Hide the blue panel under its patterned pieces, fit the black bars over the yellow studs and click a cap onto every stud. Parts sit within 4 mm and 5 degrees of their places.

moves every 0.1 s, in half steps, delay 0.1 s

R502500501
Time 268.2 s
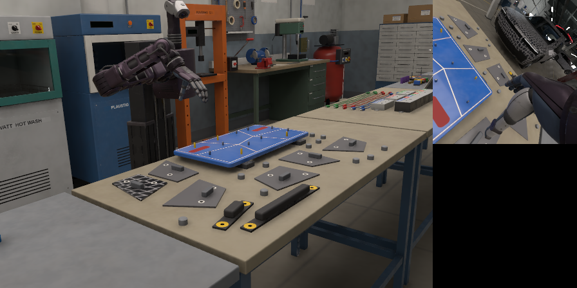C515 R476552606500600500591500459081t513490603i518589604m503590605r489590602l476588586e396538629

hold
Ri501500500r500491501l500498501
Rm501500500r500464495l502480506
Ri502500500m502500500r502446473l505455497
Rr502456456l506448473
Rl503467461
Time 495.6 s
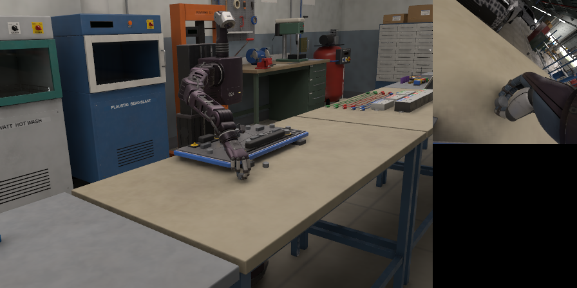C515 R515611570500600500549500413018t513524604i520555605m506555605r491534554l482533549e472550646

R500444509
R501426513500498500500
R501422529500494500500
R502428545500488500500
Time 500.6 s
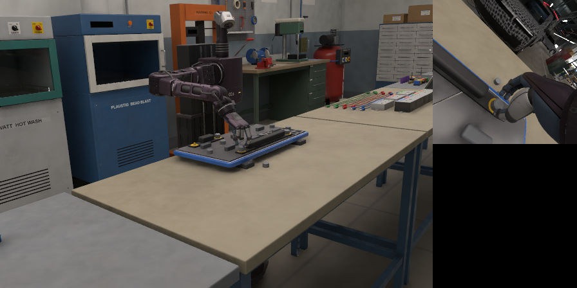C515 R518595612500600500576500435024t512521605i520557606m505557606r491534555l482533550e441544657

R502494501t500506499i500493499m500494499
Rt500506500i500494500m500494500
R501500503m500495500
R501504503t500504500i500495500m500495500
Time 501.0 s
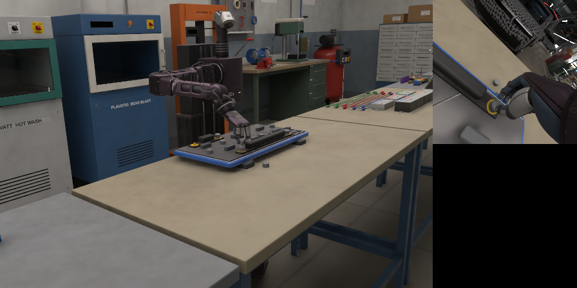C515 R518594611500600500576500435007t512529605i520548606m505549606r491534555l482533550e441544657

R501506503t500506500i500494500m500494500
R501506503t500506500i500494500m500495500
R501506503t500506500m500496500
R502510501t501510497i498493498m500495498
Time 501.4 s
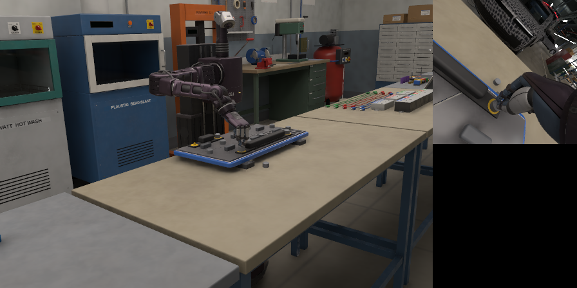C515 R518595611500600500576500435000t512534605i520543606m505544606r491534555l482533550e441544657

R502516501t501514494i498493497m499492496r500500498l500500499
R500524500l500500498
R501530498t503525488i497490495m499489494r500500497
R502530496t506538476i494483491m498483489l501500498
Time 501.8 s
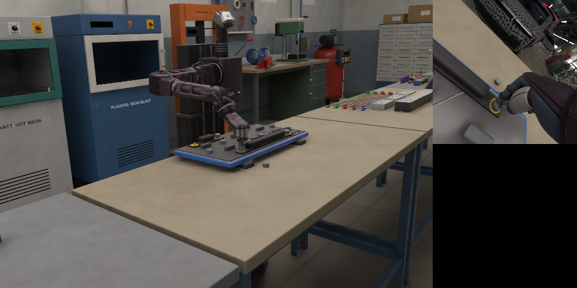C515 R518596612501600499576499435000t512536604i520540604m504540604r492534553l482533548e441544657

Ri494484491r500500498l501501498
R505530493t502514495i497497499m500496498r500500498
Rt503521490i497494497m499493495l500501498
Rt503518492i498495497m500494496r500501498
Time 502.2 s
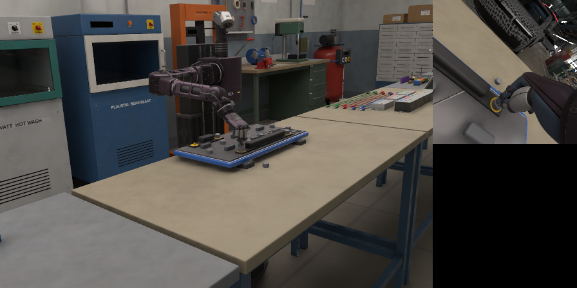C515 R518596612501600499576499435000t512538604i518540605m505539604r492534551l482534546e441544657

Rt502511496i500496498m500497498r500501499
Rt502511495m498498499r500501500l500500501
Rt501515494i499494498m498496498r500500501
R503520497t503522490i497491496m499493496
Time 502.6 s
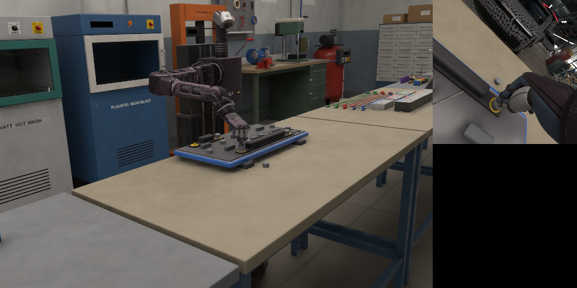C515 R518596612501600499576499435000t512537604i520540605m505539604r492535550l482534545e442544657

R504504495t505530483i495487493m499489492r500500499l500500499
R508488491500502500500t504522488i497493496m500493495r499500500l501500500
R515472491500506500500t501497499i500508501m502508501r500500502l500500501
R530464487498514499500t500474503i500522501m501526504r500500503l500500503
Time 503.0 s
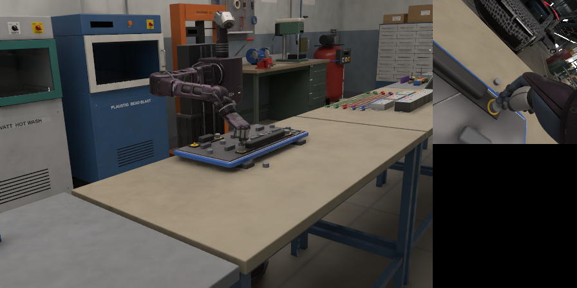C515 R519595610500600501576500434000t513545601i520540604m504535600r491535550l482534546e442544657

R553468475498524499500t500474503i501524501m501529505r500500503
R570490461500532500500t499470504i500518500m501524506
R579510454500536500500i499509500m500512501r500500502l500500501
R572526460499534502500
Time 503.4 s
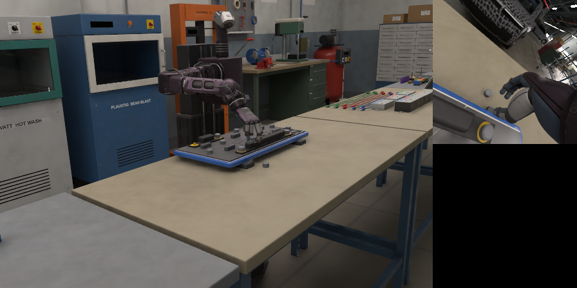C515 R529591604500600501563500422031t513518604i521563605m506561605r491534554l482534548e451543652

R557536470497526501500
R533530484498516499500r500499501
R511516494
hold
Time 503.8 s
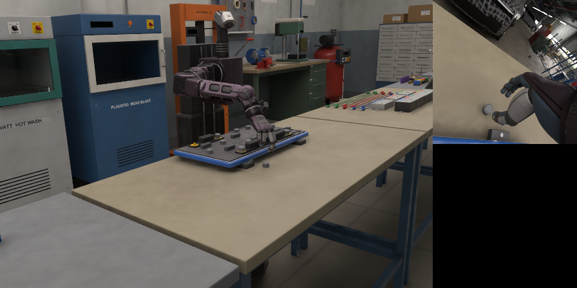C515 R539597599500600500549500413039t513514604i520565606m505565605r492534555l482534549e466544647

hold
hold
R501518503t500501500i500499500l501499501
R500538504t500504500i500498500m500498500r500500499l501499500
